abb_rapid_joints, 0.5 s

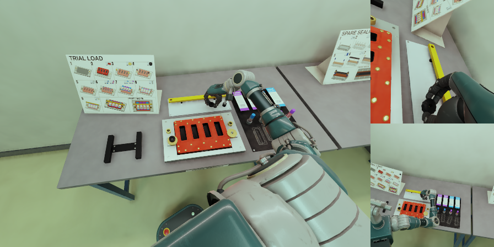R joints 7 50 5 82 73 -68 -44, 504 -431 937, 0 0 -100, 86 52 0, 22, tips 16 29 124, 24 66 125, 6 65 125, -10 41 56, -22 41 51. Torso joints 831. Base. Head -30 56. Camera 115 -41 1539, 48 -27 -83, -50 -87 0
MoveAbsJ [7.3,50.0,4.6,81.6,73.4,-67.7,-44.4], vmax, fine, tool0;
g_MoveTo 21.5;
Set_thumb [15.6,29.3,124.0];
Set_index [24.3,66.2,125.1];
Set_middle [6.2,65.4,124.8];
Set_ring [-9.8,41.3,56.3];
Set_little [-21.9,41.1,51.4];
Set_torso [830.5];
Set_base [0.0,0.0,0.0];
Set_head [-29.9,56.1];

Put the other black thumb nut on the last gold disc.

MoveAbsJ [-4.3,54.1,13.8,88.2,86.1,-77.7,-62.7], vmax, fine, tool0;
g_MoveTo 6.7;
Set_thumb [15.6,48.3,118.0];
Set_index [22.7,55.2,122.1];
Set_middle [5.9,55.1,120.9];
Set_ring [-9.9,42.3,55.8];
Set_little [-21.7,41.5,51.0];
Set_base [-0.2,-0.1,0.0];
Set_head [-29.7,56.0];
